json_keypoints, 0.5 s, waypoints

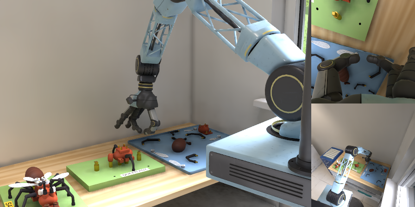R 788 -149 868, -3 15 -99, 100 3 -3, 17, tips 0 -21 158, 30 124 157, 0 19 160, -30 122 159. Camera -353 921 1361, 69 -69 -23, -71 -70 -2
{"arm": {"points": [791.6, -166.6, 986.2, 769.2, -149.6, 868.1, 805.9, -148.5, 867.1], "thumb": [0.0, -20.7, 157.7], "index": [30.3, 124.3, 156.9], "middle": [0.0, 19.3, 159.7], "ring": [-30.3, 122.2, 159.3]}}

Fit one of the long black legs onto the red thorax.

{"arm": {"points": [843.0, -237.1, 958.8, 835.9, -232.1, 837.8, 865.6, -253.4, 840.7], "thumb": [0.0, -20.1, 157.9], "middle": [0.0, 19.4, 159.6], "ring": [-30.3, 124.8, 156.8]}}
